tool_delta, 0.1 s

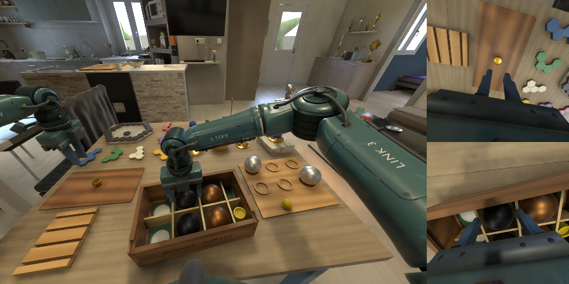R -90 413 291, 0 100 -1, 97 0 23, 78. L -464 334 384, -1 100 0, -10 0 100, 26. Base. Camera 487, 0 57 82, 100 0 0

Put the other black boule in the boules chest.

R500500500500500500509 L500500500 B500500500
